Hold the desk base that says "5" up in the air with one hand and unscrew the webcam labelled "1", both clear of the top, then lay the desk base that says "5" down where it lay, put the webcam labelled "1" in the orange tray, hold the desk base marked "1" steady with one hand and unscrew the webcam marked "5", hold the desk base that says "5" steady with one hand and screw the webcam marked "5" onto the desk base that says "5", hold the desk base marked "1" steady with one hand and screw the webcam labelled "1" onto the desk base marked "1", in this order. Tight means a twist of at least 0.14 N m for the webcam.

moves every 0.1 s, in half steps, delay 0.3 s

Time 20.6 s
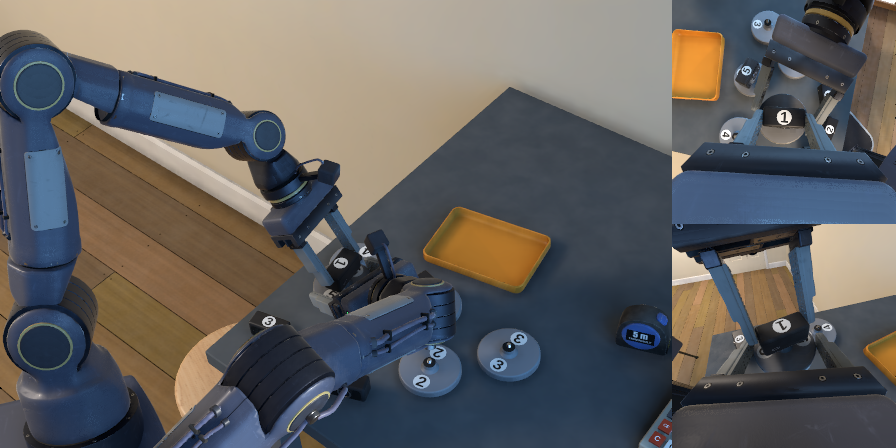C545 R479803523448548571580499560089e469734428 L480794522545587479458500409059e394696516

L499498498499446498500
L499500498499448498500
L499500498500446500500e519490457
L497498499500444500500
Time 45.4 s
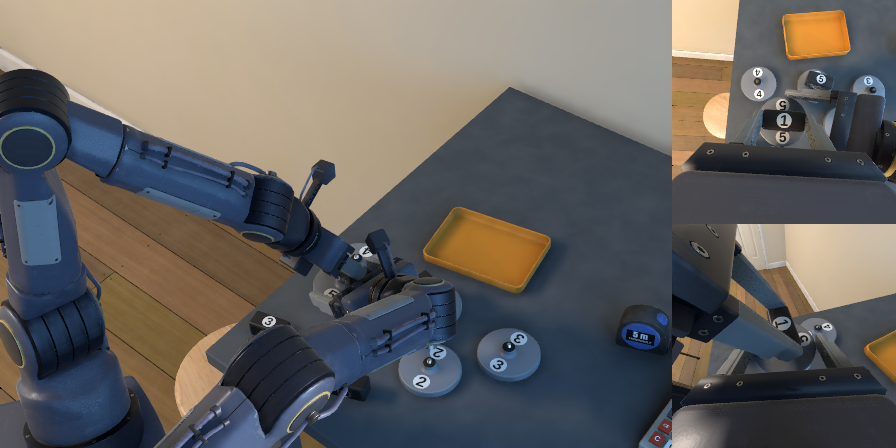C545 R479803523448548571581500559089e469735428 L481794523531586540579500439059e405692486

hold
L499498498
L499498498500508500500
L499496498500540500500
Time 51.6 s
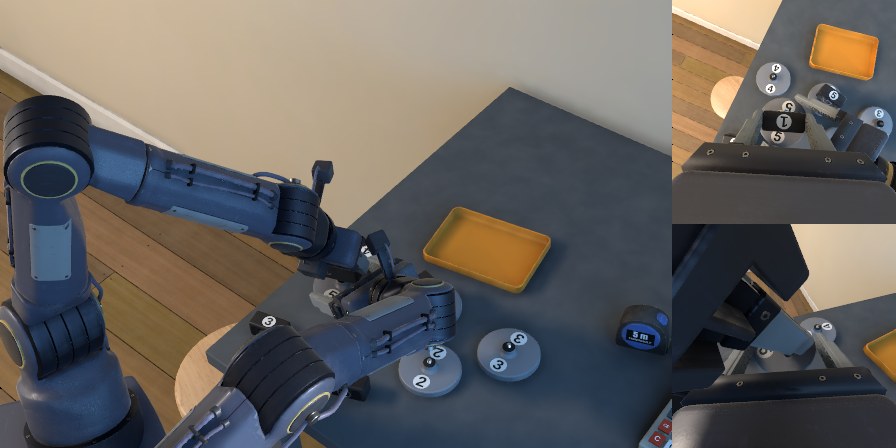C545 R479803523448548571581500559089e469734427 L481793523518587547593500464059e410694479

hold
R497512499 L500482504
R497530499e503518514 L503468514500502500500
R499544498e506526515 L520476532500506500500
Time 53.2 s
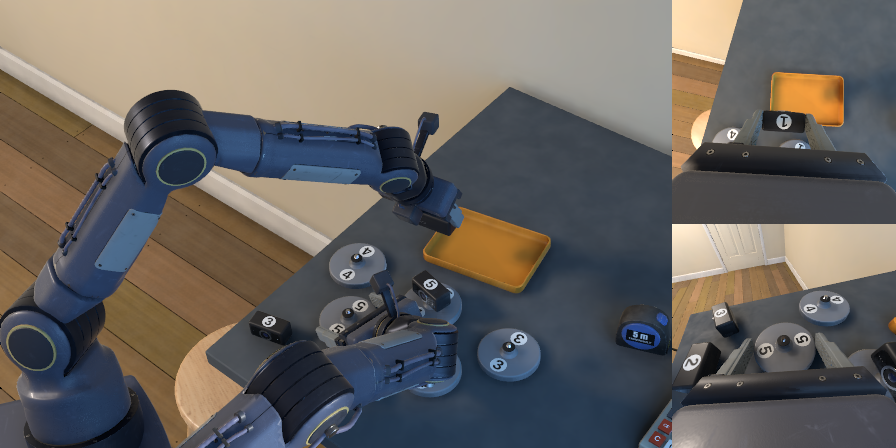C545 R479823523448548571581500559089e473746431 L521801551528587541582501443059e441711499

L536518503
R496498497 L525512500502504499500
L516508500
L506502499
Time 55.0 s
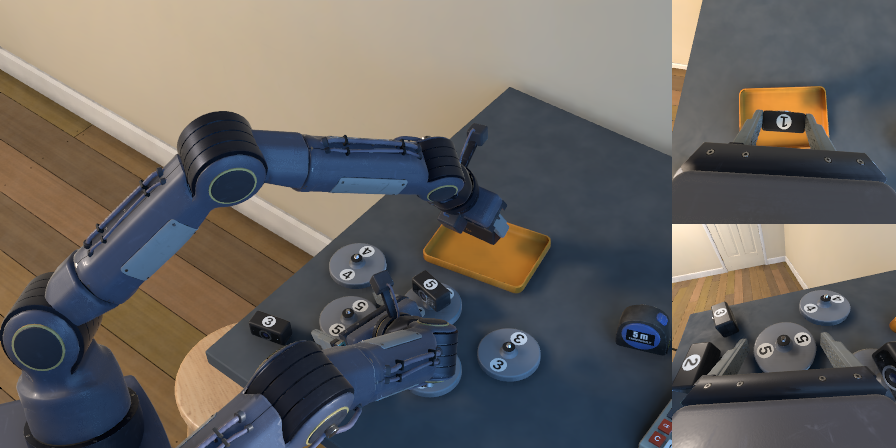C545 R479823523448548571581500559104e473745431 L534809553531586540578501438059e451722502

R542434497499508498500
R566444495497512499500
R580462496496514497500
R579480497496514497500 L499500498
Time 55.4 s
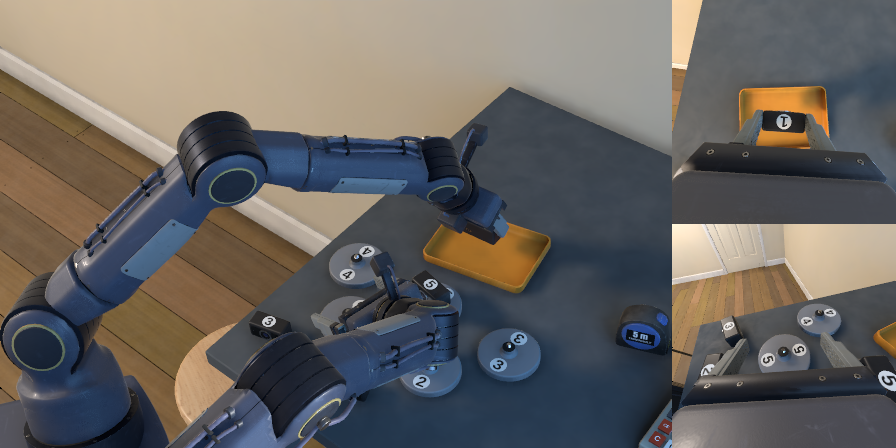C545 R482810523450549571582500558104e471738429 L534809553531586540578501438059e451722502

R571492497499512498500 L499510498
R563498497499512498500 L497524499
R542514497499508498500 L496532497
R522524499499506498500 L496534497
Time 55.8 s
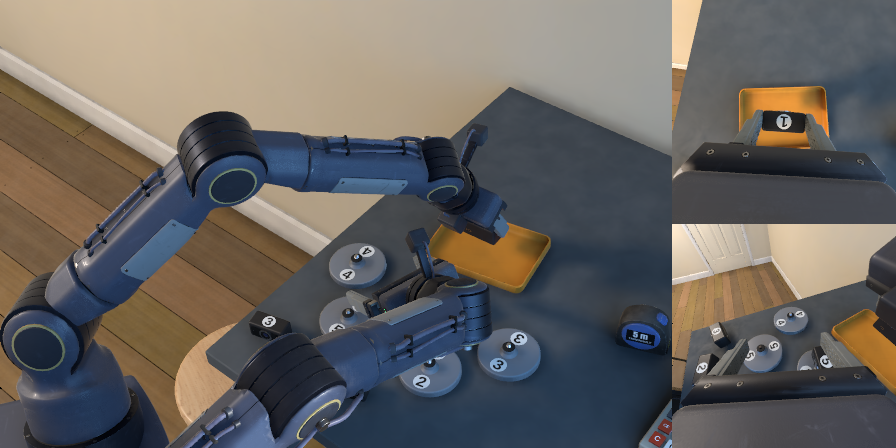C545 R499804523458552574587500549104e473742429 L534809553531586540578501438059e451723502

R511522499 L498532497
R501516497 L497524499
L497518499
L499510498
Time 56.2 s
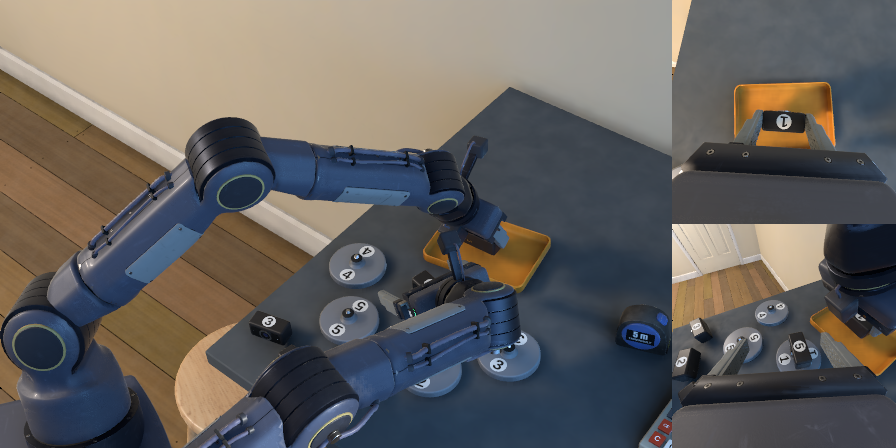C545 R507807523462553576590500544104e474747430 L534816553531587540578501438059e454726502

R499498498 L498502497
L498500497500500500513
hold
hold
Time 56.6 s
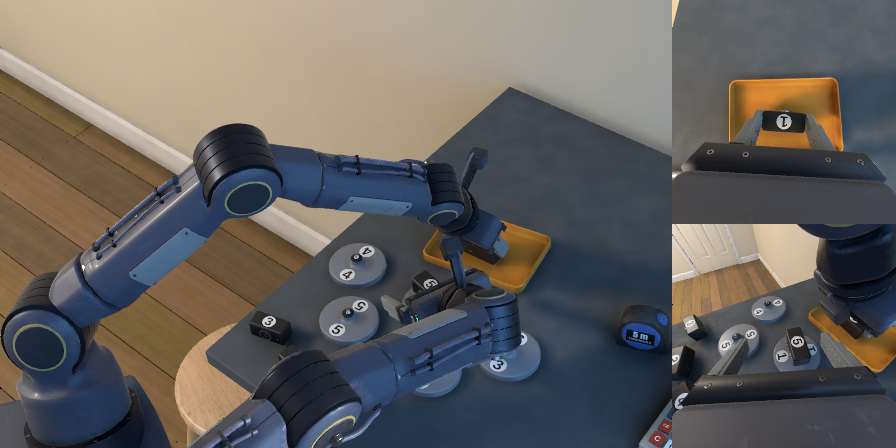C545 R507809523462553576590500544104e475748430 L534820553531586540578500438059e455727502

hold
hold
hold
hold
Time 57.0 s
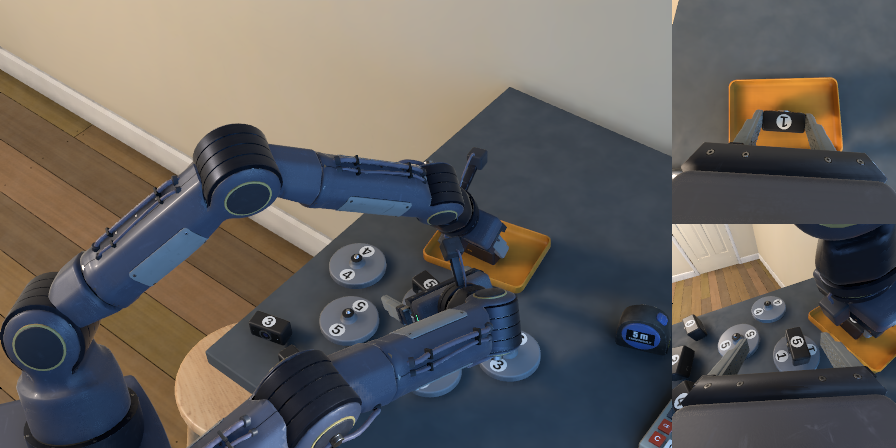C545 R508809523462553576590500544104e475748430 L534820553531586539578500438071e455727502

hold
R502512503 L499480498
R510526510 L494464494500502500500
R514540513 L481458479500508500500
R514542513 L463460459500512500500
R507540508 L450460443500516500500
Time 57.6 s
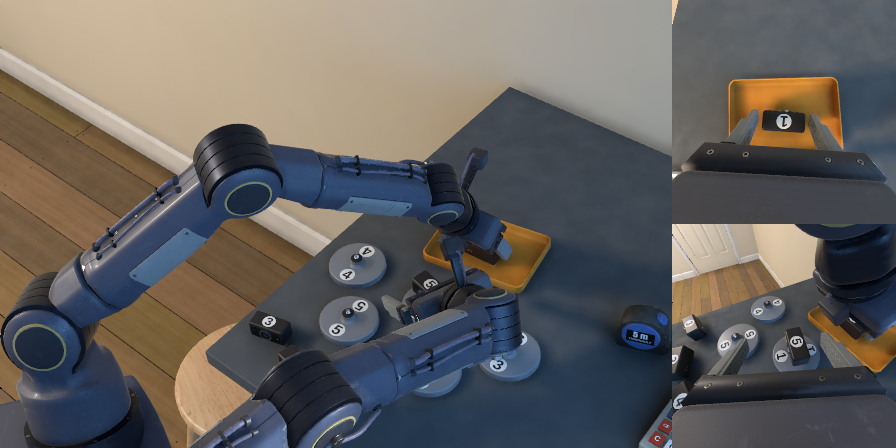C545 R508811524462553576590500544104e475752431 L534818553531586540578500438072e453725502

R501534502 L444460433500520500500
R499524498 L444464433500520500500
R499516498502500499469 L448468440498518501500
R499508498 L455474448498516501500
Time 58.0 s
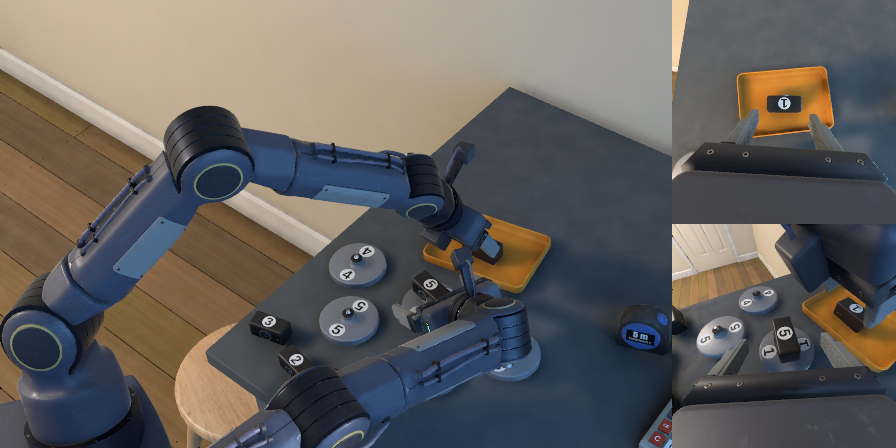C545 R511820527462553576590500545104e476763434 L526810543535586536571500430072e442712498

L461484455500514500500
L472500466500510500500
L481516479500506500500
L490520490
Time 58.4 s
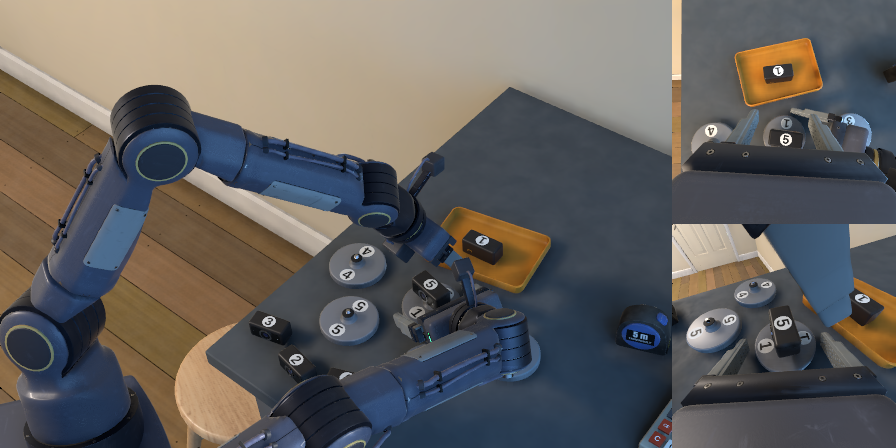C545 R511823527462552576589499545095e476766434 L515803531540587530561500421072e431703496

L495516496
L499508498
hold
hold
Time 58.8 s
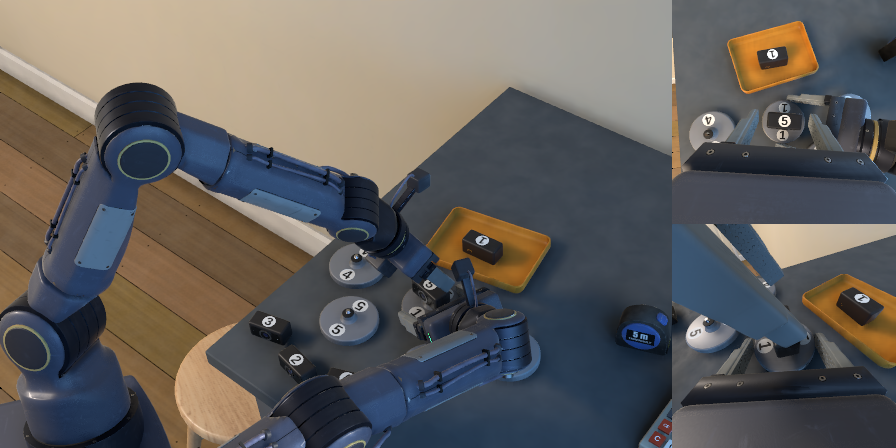C545 R511823527462552576589500545089e476766434 L512807527541586529558500418072e431703494

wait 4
R498496497
hold
hold
hold
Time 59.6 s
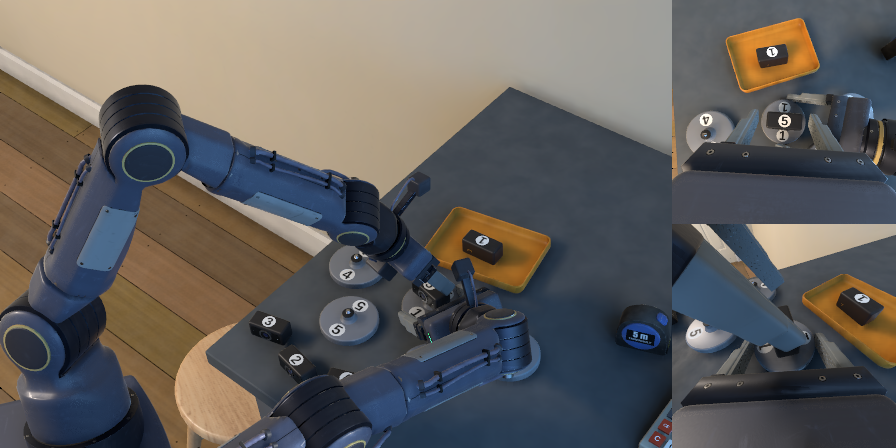C545 R511823527462552576590500545089e476765434 L512807528541586529558500419072e432704494

L499510494
L501524493
L502528495501500502500
L498524497
L498516497
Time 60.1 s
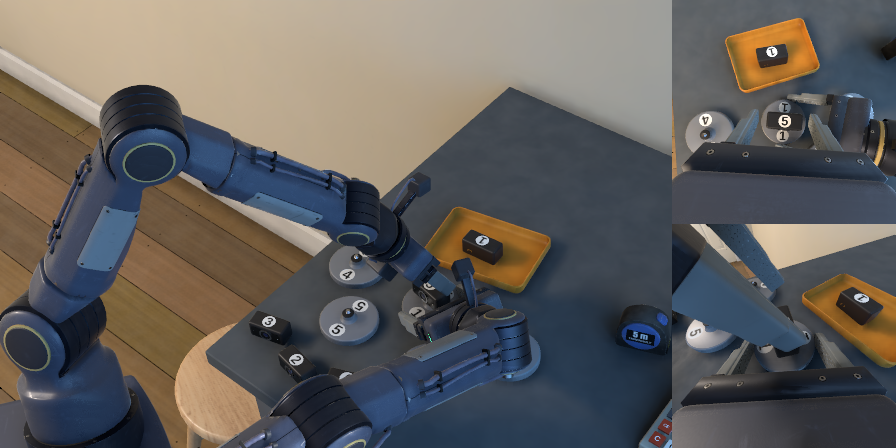C545 R511823527462552576590499545089e476765434 L512809527541586529558500419072e434705493

L496512497
L497506499
hold
hold
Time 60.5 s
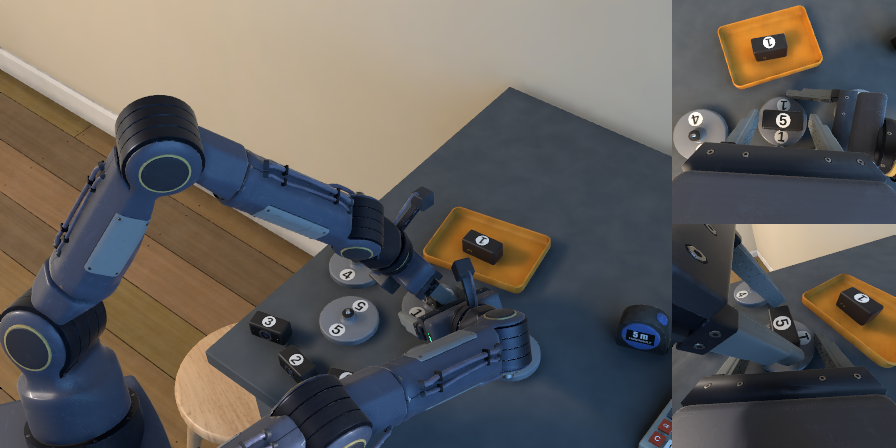C545 R511823527462552576590499545089e476765434 L513814527540587529558500419072e437707492

L498498497499500498475
hold
hold
hold
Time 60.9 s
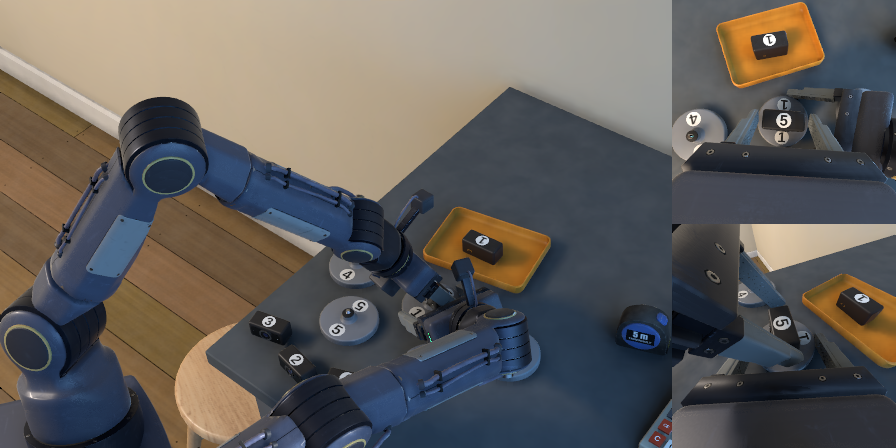C545 R511823527462552576590499545089e476765434 L512815527540587529558500419072e437707492

hold
hold
hold
hold
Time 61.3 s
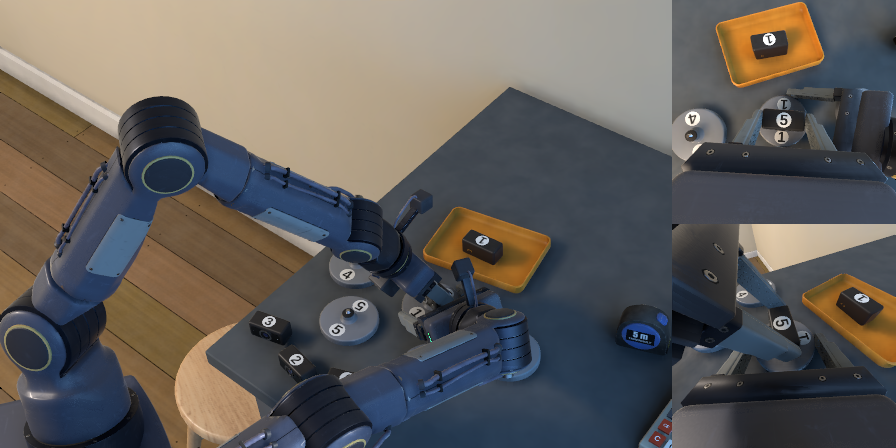C545 R511823526462552576590499545089e476765434 L512815527541587529558500419059e437707493

L499496498500484500500
L497496499500468500500
L499498498502460499500
L500498500502462499500
L498498501500468500500
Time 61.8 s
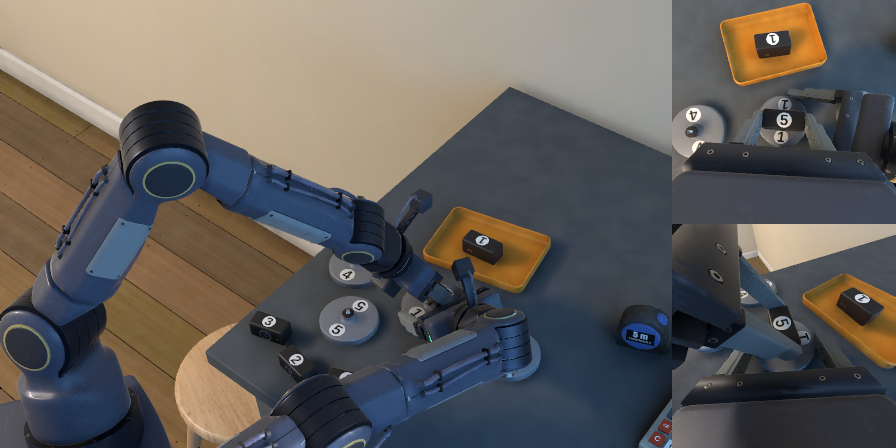C545 R511823526462552576589500545089e476766434 L512815527537587533567500425059e438708488

L498496501500476500518
hold
R498498497500500500500 L499498498502496499500
R496498497
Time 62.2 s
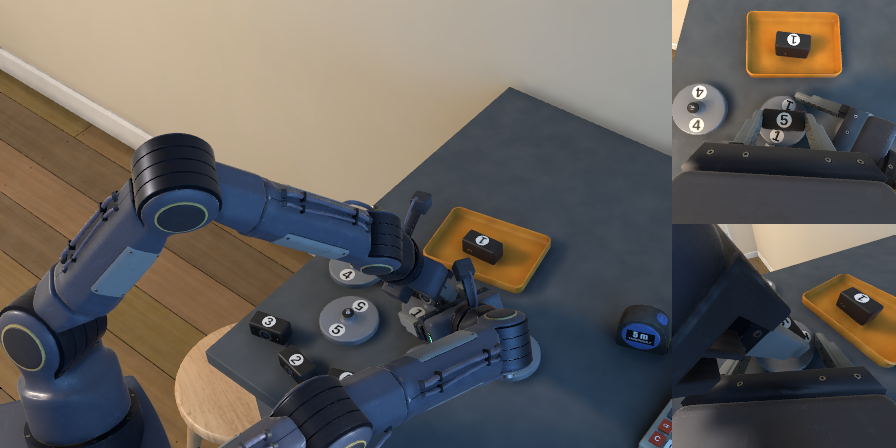C545 R511823526462552576589500545089e476765434 L512815527528587541582500443059e442711479

L497498499500498500500
hold
hold
hold
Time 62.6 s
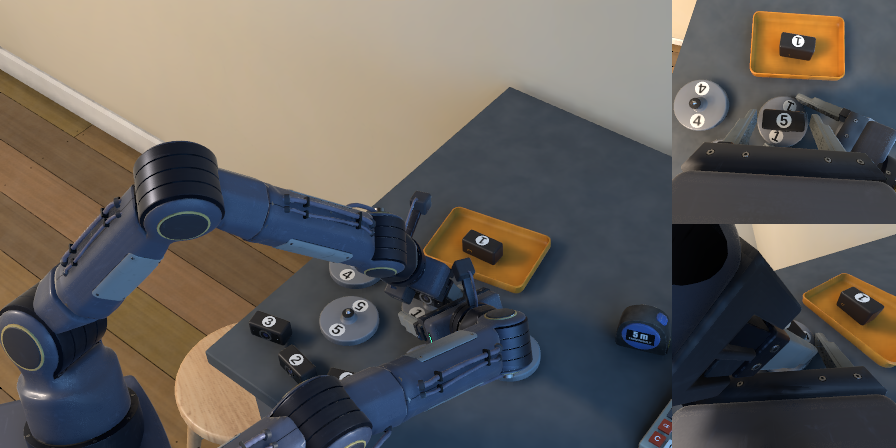C545 R511823526462552576589500545089e476766434 L512815527528587542583500444077e442712479

hold
hold
L499500498
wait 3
L497496499500500500497
L497492499500506500500
L498492497500538500500
L500494496500570500500
L498496497500582500500
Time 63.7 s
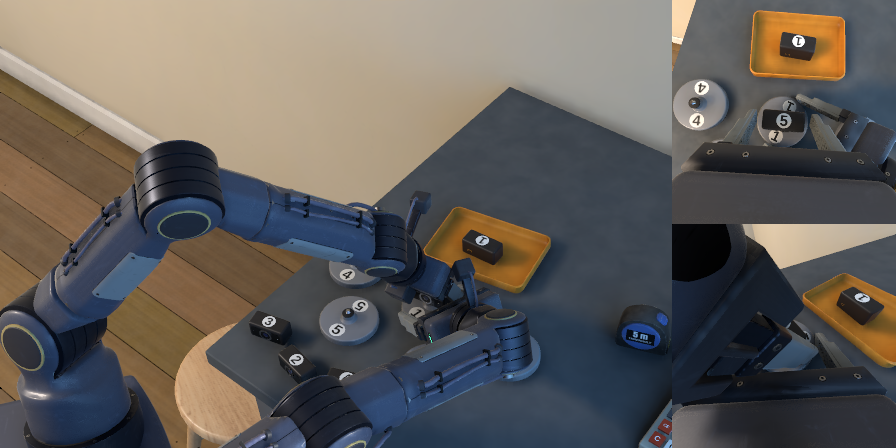C545 R511823526462552576589500545089e476765434 L512815527528587541583500444077e441711479

L500496496498584501500
L502496495497580499500
L501494497499578498500e453520641
L498494497500574500500
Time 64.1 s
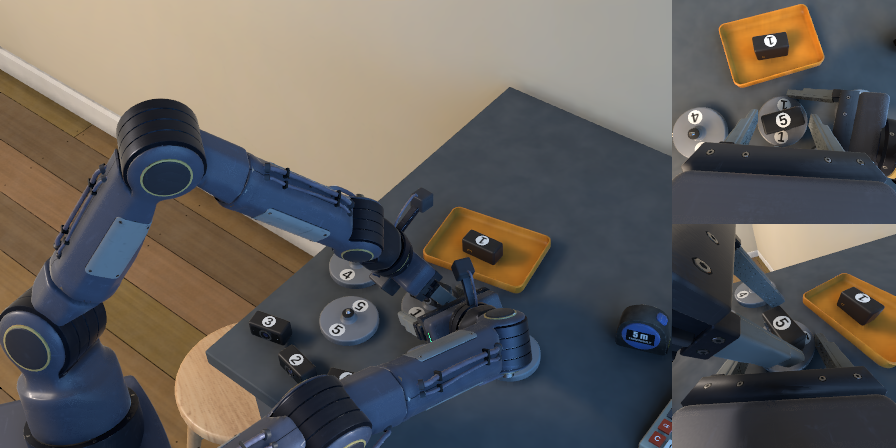C545 R511823527462553576589500545089e476765434 L512814526544587523546501411074e433706503

L499496494500574500500
L499498494497576499500
L497498495497582499500e483566592
L497498495497586499500
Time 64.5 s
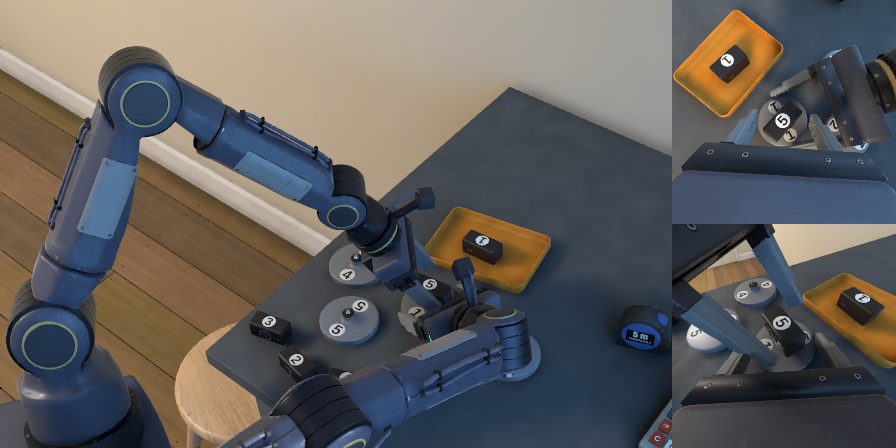C545 R511823527462553576589500545089e476765434 L513813526549587496491501400074e423712530

L498498492499590498500
L496500493500588500500
L494502494500588500500
L495502496500588500500
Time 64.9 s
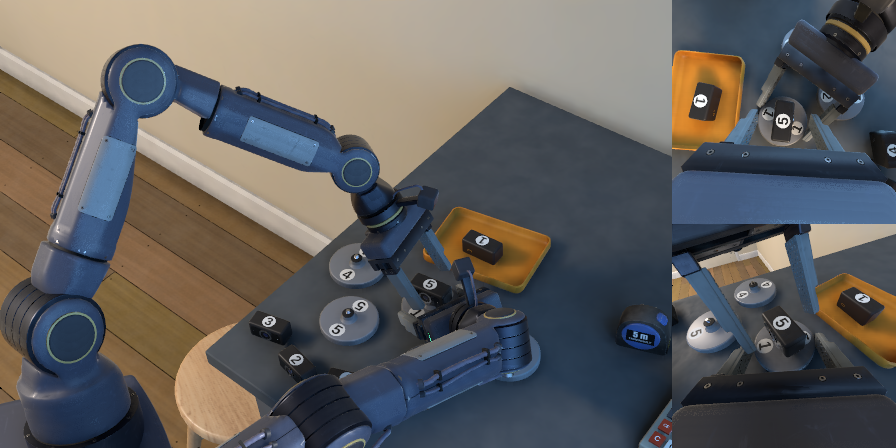C545 R511823527462553576589500545089e476765434 L512813525538587467435500424074e422726547

L495502496500588500500
L493504495500588500500
L493504495500590500500
L494504497500584500500
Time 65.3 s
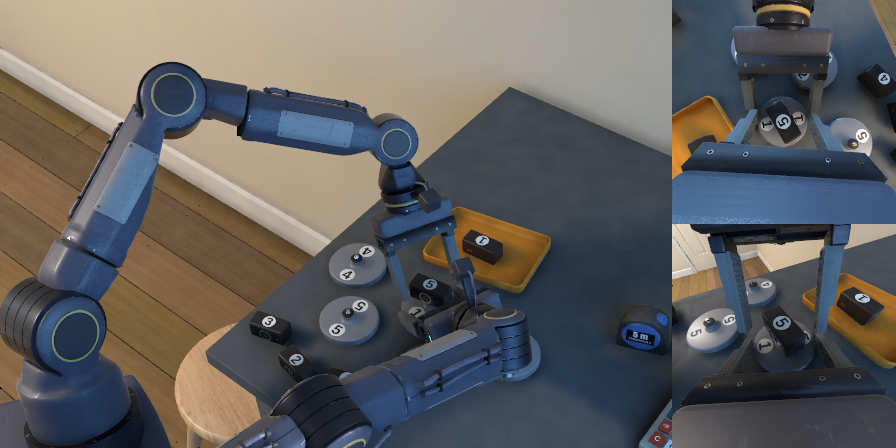C545 R511823527462553576589500545089e476765434 L512814525510587451402500480074e433741549

L495502498501568502500
L495500498501548502473
L496498497502524499500
L496498497502508499500
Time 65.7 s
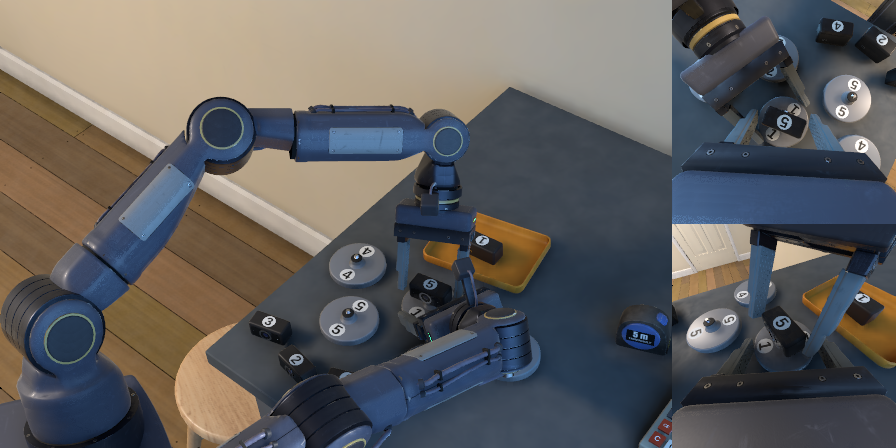C545 R511823527462552576589500545089e476765434 L511815525479586454409500542074e447752541

hold
L498498497500500500500
hold
hold
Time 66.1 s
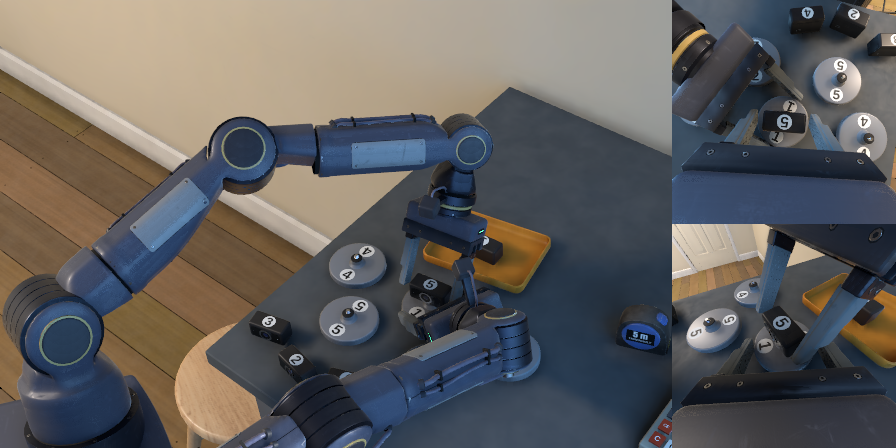C545 R511823527462553576589500545089e476765434 L511815525472587458417500556067e450753539

hold
L500498496500464500500
L500500496500426500500
L501500497500410500500
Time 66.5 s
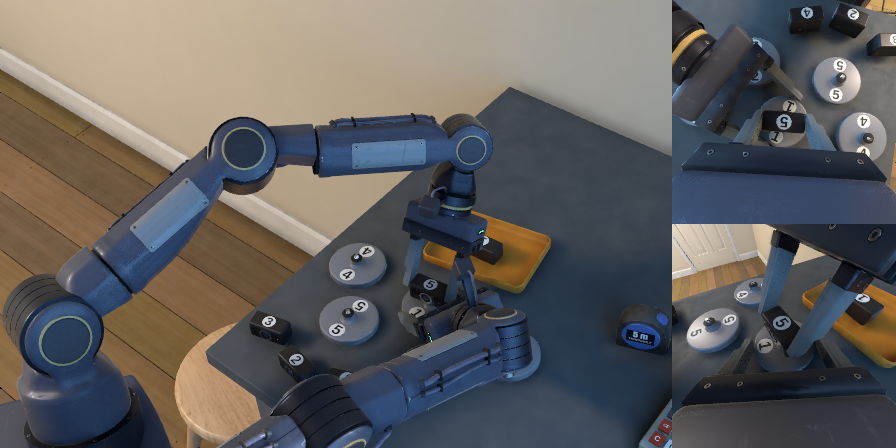C545 R511823526462553576589500545089e476765434 L511815525472587459417500556059e450753539

L501500497500412500500
L501500497500412500500e430452530
L502500499500412500500
L502500499500410500500
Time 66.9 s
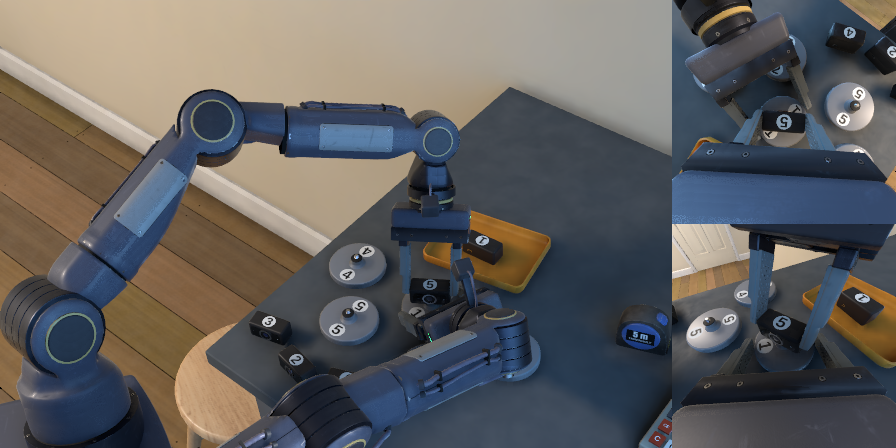C545 R511823526462553576589500545089e476765434 L511815525500587450400500500059e435743548

L500500500500410500500
L500500500500412500500
L498500501501414502500
L498500501501414502500
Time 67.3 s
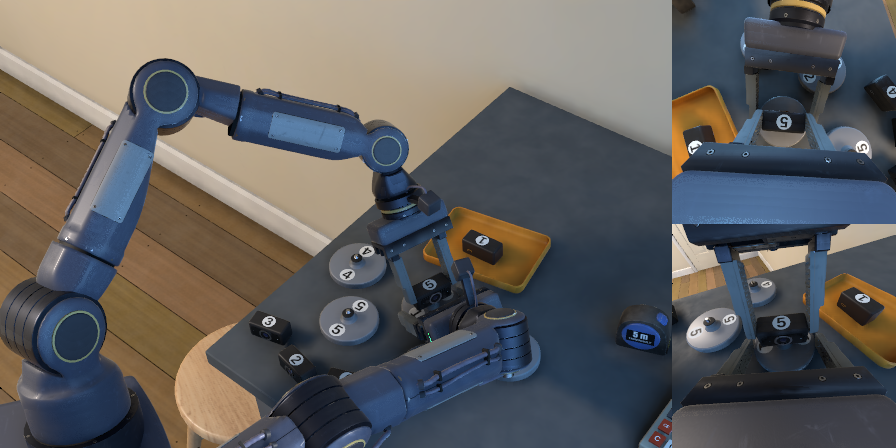C545 R511823526462553576589500545089e476766434 L512815525532586461422500437059e423730549

L498502501501414502500
L498502501501422502500
R501496497 L497502502501426502500
L496502500501428502500e547466380
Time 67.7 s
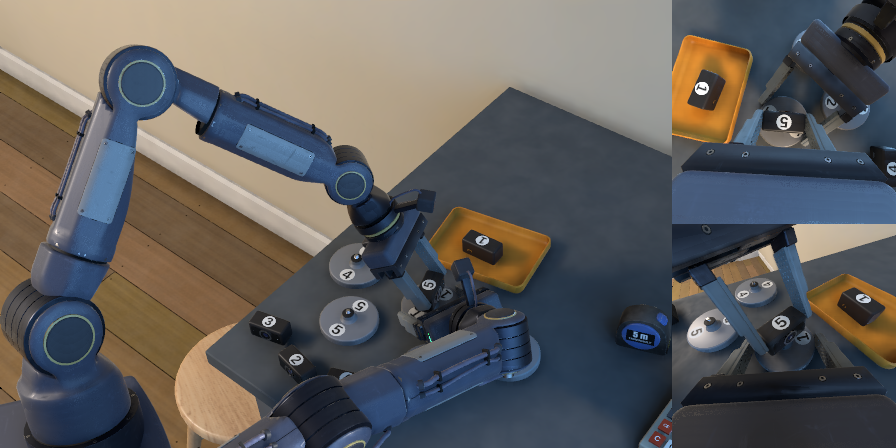C545 R511823526462552576589500545089e476766434 L513815526549586488476500403059e423715534

L496502500501428502500
L496502500501426502500
L494500501501418502500
R501496497 L495498498501420502500
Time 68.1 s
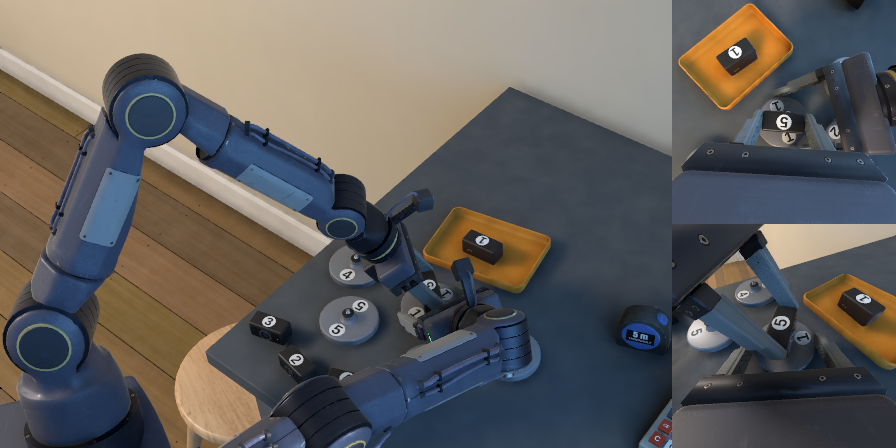C545 R511823527461552576589500545089e476766435 L512815527548586515530499405059e431706509

L495498498501434502500
L496498497501452502514
L496498497500474500500
hold
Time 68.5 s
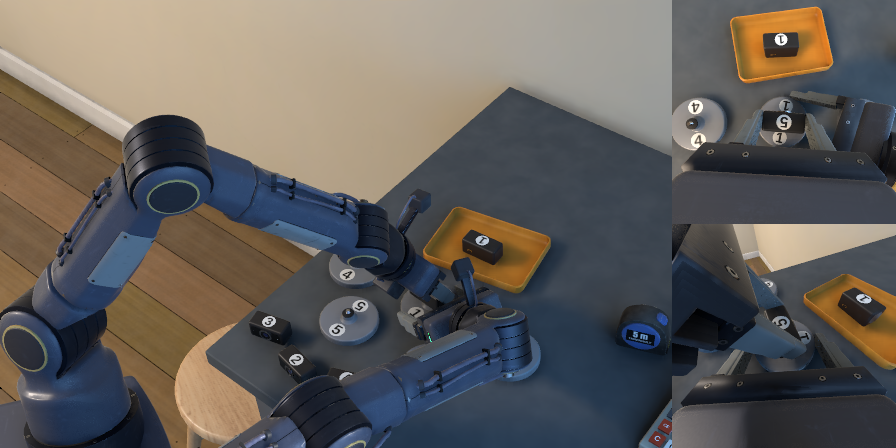C545 R511823526461552576589500545089e476766435 L512815527533587538576500435059e440710482

hold
L500496496501510502500
L500496496501542502500
L501496497500572500500
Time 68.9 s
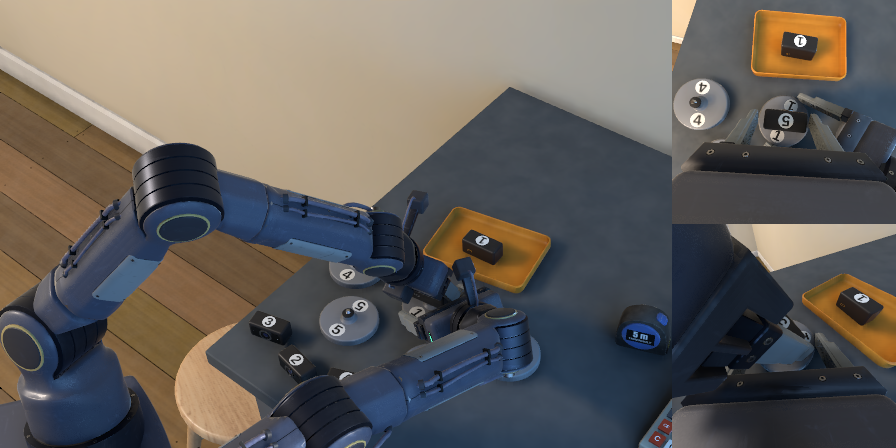C545 R511823527462553576589500545089e476766435 L512815527528587541583499445073e442712478

L499496498498584501500
L500494496498584501500
L502492495500582500500
L500490496499578498500e454520634
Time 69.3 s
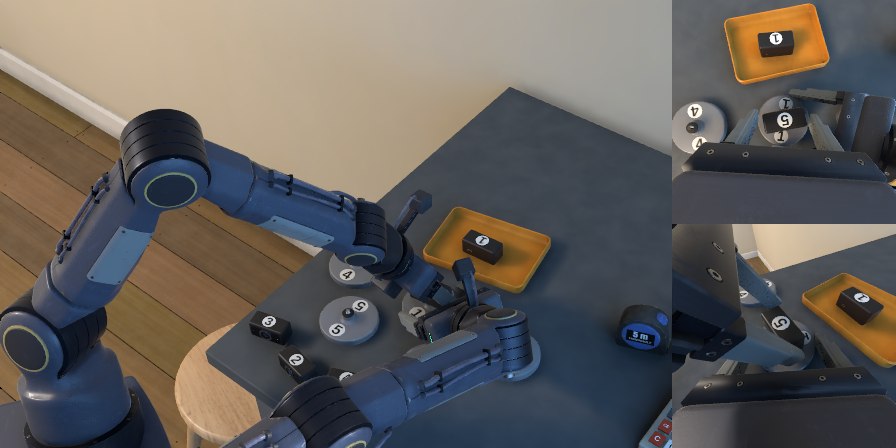C545 R511823527462553576589500545089e476766435 L512815527542587525552500414073e435706495

L500492496499578498500e459532619
L498496492500576500500
L499496494500578500500
L499496494497584499500
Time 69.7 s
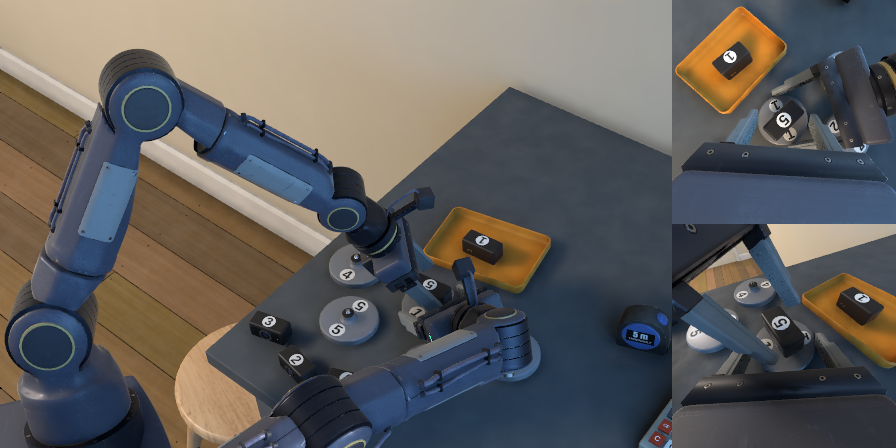C545 R511823527462553576589500545089e476766434 L512813526550587497494500400073e425709524

L497498495497588499500
L497500495499590498500
L496500493500590500500
L494500494500590500500
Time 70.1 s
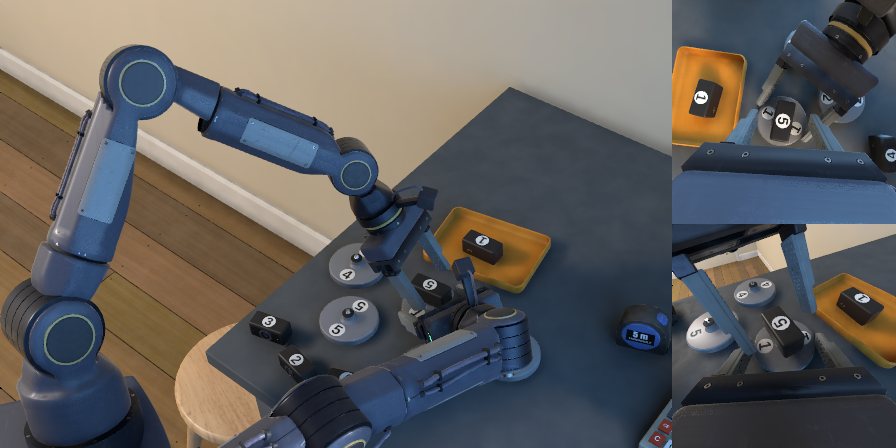C545 R511823527462553576589500545089e476766434 L512813525539587469438500421073e421722543

L494502494500588500500
L494504497500588500500
L494504497500588500500
L494504497500590500500
